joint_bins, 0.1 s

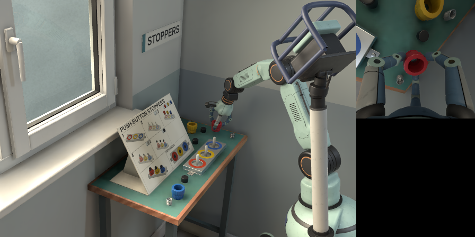R joints 27 18 97 14 34 41, 516 -249 65, 32 -11 -94, 19 -97 18, 47, tips 0 -32 146, 26 15 146, -28 16 146. Torso joints 106. Base. Camera -207 1464 997, 43 -78 -44, -86 -50 5

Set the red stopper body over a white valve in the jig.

121 120 139 130 118 126 59 128 128 128 128 128 128 128 128 128 128 128 128 128
